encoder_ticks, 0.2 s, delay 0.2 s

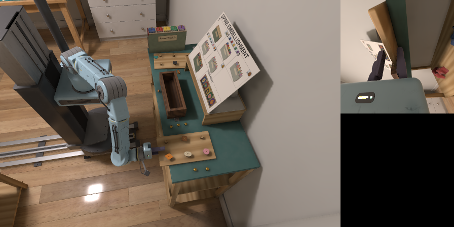R joints 51 69 -20 92 -18 -117 -24, 487 -476 802, 100 6 -1, -1 0 -100, 26. Torso joints 457. Base. Camera 459 -832 1670, 8 55 -83, 99 -9 4
2630,2836,1824,3095,1846,713,1771,26,457,0,0,2048

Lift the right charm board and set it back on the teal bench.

2638,2849,1828,3090,1847,707,1765,26,457,0,0,2048
